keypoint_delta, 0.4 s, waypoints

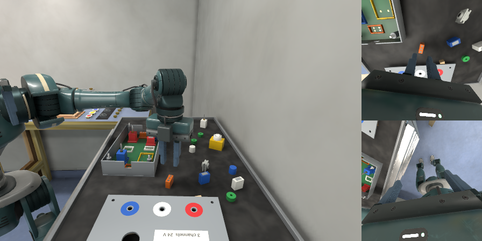R -395 156 331, 0 100 0, -68 0 -73, 110. L -20 286 432, 1 100 -1, 96 -1 -28, 25. Base. Camera 1457, 1 37 93, 100 -3 0

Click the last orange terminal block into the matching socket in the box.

R500500501 L501563503499500503499499503 B500500500
